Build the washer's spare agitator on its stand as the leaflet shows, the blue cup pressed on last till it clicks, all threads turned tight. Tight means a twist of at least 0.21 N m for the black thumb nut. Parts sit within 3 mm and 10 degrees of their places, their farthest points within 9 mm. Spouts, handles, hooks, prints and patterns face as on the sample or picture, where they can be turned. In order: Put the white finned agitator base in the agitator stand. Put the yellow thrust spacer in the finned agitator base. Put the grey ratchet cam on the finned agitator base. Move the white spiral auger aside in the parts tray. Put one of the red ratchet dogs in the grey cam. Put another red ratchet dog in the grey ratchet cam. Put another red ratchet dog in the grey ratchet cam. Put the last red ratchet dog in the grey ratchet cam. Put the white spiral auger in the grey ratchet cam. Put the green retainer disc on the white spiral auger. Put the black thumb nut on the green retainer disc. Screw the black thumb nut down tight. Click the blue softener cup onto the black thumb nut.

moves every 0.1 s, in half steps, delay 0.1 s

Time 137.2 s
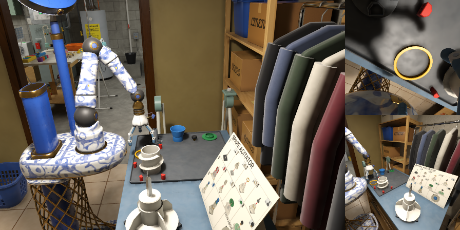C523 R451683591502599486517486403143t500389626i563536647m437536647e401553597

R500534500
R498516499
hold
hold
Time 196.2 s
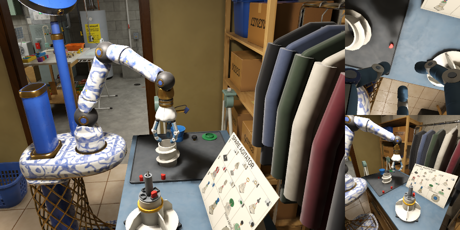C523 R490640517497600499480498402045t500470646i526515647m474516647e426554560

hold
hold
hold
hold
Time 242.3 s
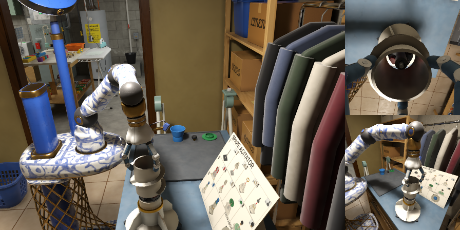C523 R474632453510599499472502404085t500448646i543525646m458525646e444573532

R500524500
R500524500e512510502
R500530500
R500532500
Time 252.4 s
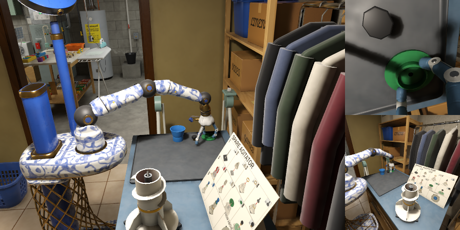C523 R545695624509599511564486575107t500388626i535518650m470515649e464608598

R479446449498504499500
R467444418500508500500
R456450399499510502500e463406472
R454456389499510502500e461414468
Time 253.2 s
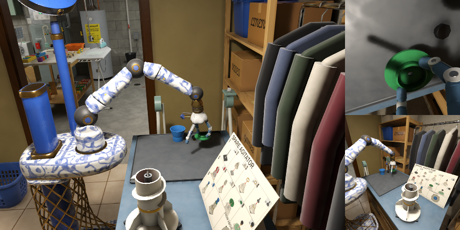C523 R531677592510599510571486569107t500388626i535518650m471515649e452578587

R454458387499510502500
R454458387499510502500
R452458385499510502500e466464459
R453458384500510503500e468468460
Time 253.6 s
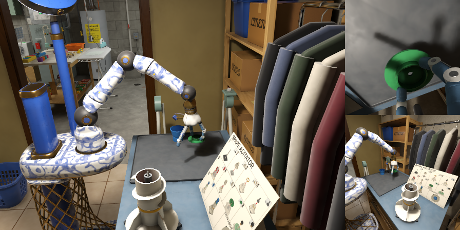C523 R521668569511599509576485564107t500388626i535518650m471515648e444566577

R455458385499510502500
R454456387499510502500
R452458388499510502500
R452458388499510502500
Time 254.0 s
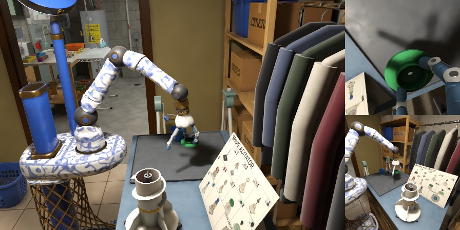C523 R511659545512599508580486558107t500388626i535518650m471515648e437560568

R454458387500510500500
R452458388500510500500
R452458388499510502500
R454458389499510502500
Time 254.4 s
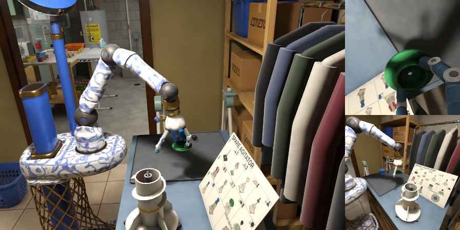C523 R501651522512599508584485552107t500388626i535518650m471515648e431556559

R454458389500510500500e498502467
R452458388500510500500
R454458389499510502500
R454458389499510502500
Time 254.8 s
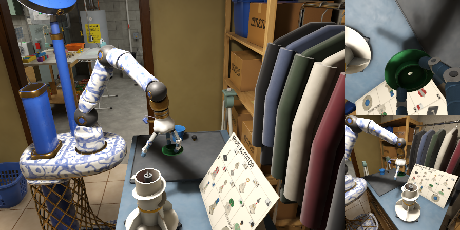C523 R491642499513599507587485546107t500388626i535518650m471515648e430556552

R454458389500510500500
R451460390500510500500
R451462390500510500500
R453470391500510500500
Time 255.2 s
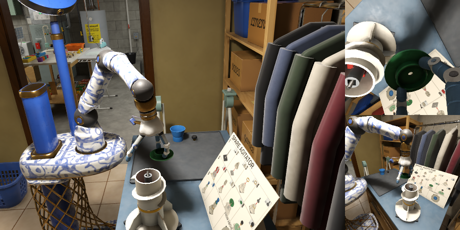C523 R481633476513599507591486540107t500388626i535518650m471515648e431560541

R456482393500510500500
R466498415498508499500
R479514449498506499500
R492518481
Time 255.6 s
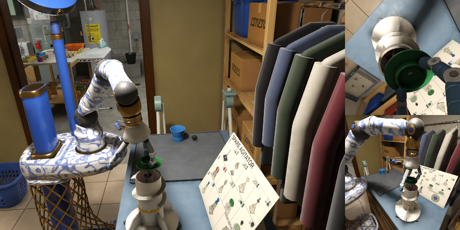C523 R472629454513599506593485533107t500388626i535518650m471515648e432567526

R498512496
hold
hold
R500498500
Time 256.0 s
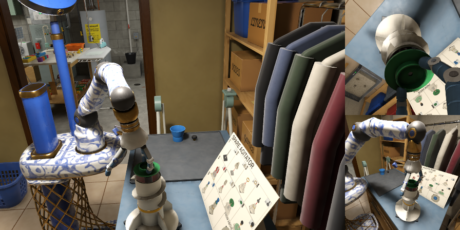C523 R471632452514599506593485532107t500388626i535518650m471515648e433568524

R500500500
R503504500502500501500
R503508500503500503500
R503510500504500501500
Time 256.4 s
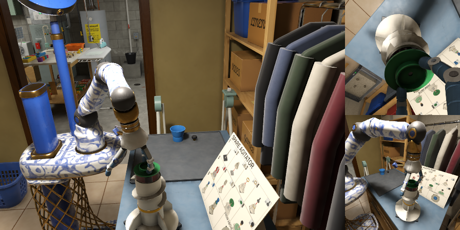C523 R471632452513599506593485532107t500388626i535518650m471515648e433568524

R501510498
R501510498
R500510500
R500510500e509504505
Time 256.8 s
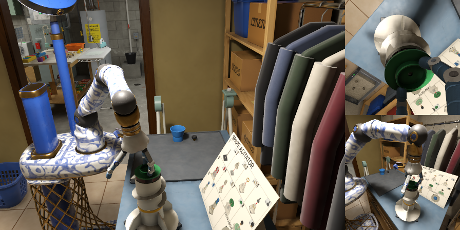C523 R471635452513599508594485532107t500388626i535518650m471515648e433570523

R500510500e509504505
R502512501
R500512500
R500510500
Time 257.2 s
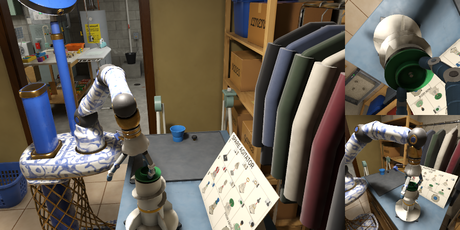C523 R471637452513599508594485532107t500388626i535518650m471515648e435570523

R500506500
hold
hold
Rt500534520i490497496m505499498
Rt500541520
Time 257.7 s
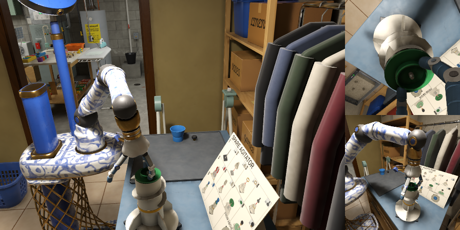C523 R471638452513599508594485532107t500388626i535517650m471515648e435570523

Rt500536516i490497497
R500498500t500522504i494500498m505500499
R498488499t500516501m504500499
R498478499t500513500
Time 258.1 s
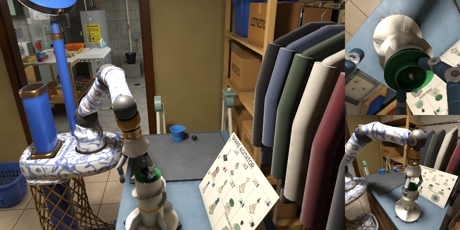C523 R471638452513599508594485532080t500429647i534516648m469515648e435570523

R500474500t500511500i496501499
R500474500t500513500i507507499m489509499
R500484500t500505500i514511498m481514498
Rt500501500i516512498m479515497
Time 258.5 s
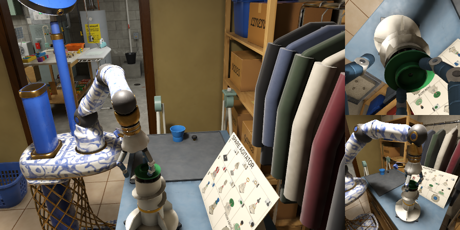C523 R471633452513599508594485532071t500446647i535519648m468517648e434570523

Rt500497500i509506499m490507499
Ri502501500m498501500
R499496502t500503500i496497501m504497501
R501484506t500509500i491494501m508494501
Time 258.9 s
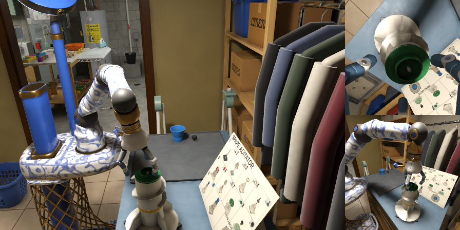C523 R471633452513599508594485532096t500446647i548529646m451529646e434570523

R504474514t500512500i489494500m510493500
R516478547499496502500t500511500i490494500m510494500
R525490583497494503500t500505500i496497500m509495500
R533506608497494503500t500504500i496497500m505498500
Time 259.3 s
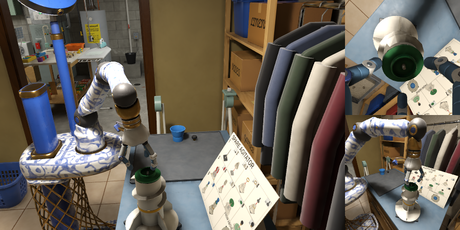C523 R473629456513599508593485533073t500457647i538522647m461522647e433567527

R535522615499494502500t500502500i498499500m501499500
R536536613499492502500t500508498i491495498m508496498
R535540615497492503500t500501500i498499500m502499500
R537540616497494503500e488480562
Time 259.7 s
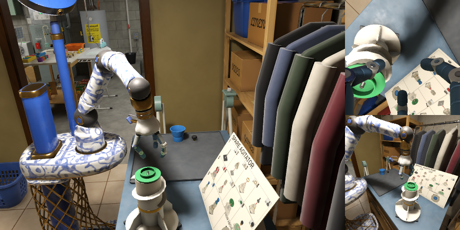C523 R480633479511599506592487538062t500462647i534519647m466520647e430558543

R535540615500494503500e491486555
R536542613500494503500
R536542613499494502500
R535542615499494502500
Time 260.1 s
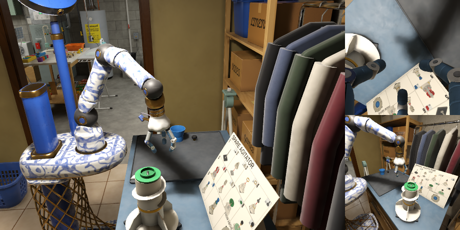C523 R488642503509599505590490542061t500462647i533519647m467519647e428555555

R535542615499492502500
R536542613500492503500
R536542613500494503500
R535542615499494502500
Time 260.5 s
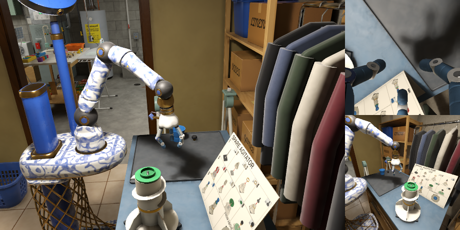C523 R495651526507600504588492547061t500462647i533519647m467519647e428554563

R535540615499494502500e520516548
R535540615499492502500
R538542614499492502500
R535542615499494502500
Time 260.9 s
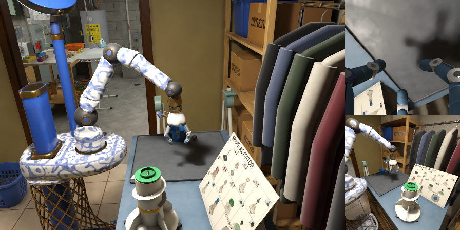C523 R503660550505600503586495551061t500462647i533519647m467519647e432558572

R535542615499494502500
R535540615500494500500
R535540615502494501500
R535540615500492503500e533546558
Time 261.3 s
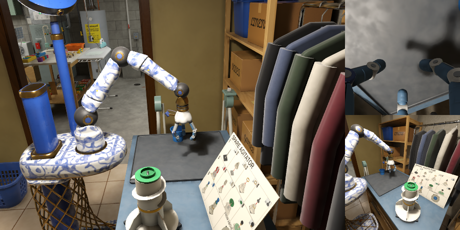C523 R510668574503600501584497555061t500462647i533519647m467519647e439564582

R535542615499492502500
R535542615499494502500
R535542612500494500500
R533540608500494500500
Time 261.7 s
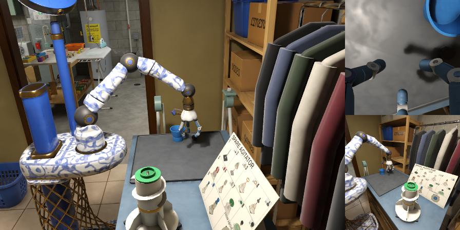C523 R518677598501600500581499559061t500462647i533519647m467519647e446575594

R529536599500494500500
R523526573500496500500
R516516544500496500500
R508506519
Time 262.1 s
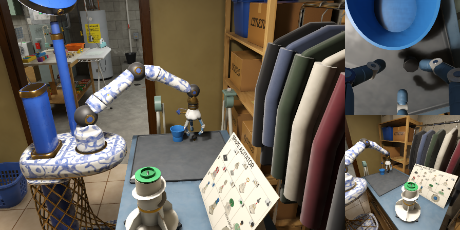C523 R524685618499600499579501562061t500462647i533519647m467519647e452588603

hold
hold
hold
hold
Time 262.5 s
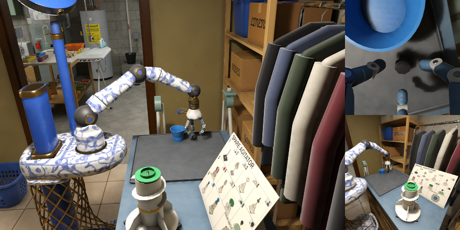C523 R525686620500600499578501563061t500462647i533519647m467519647e453590604

hold
R501498498
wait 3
R500508500t500505500i495497500m505497500
R500516500
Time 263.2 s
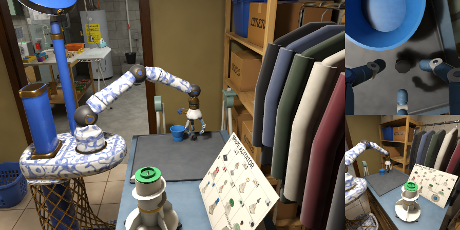C523 R525686620500600500578500563061t500462647i533519647m467519647e453590603

R500526500t500505500
R498530499t500505500i495497500m505497500
R500528500501500498500t500505500i495498500m505497500
R500518500t500505500i495498500m505497500
